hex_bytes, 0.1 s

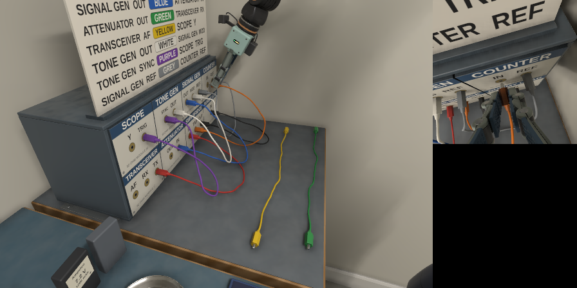R -2 259 839, -46 87 18, 35 -1 94, 14. Camera 440, -1 51 86, 100 3 0

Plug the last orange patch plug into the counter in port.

83A7FD825800800800FF0
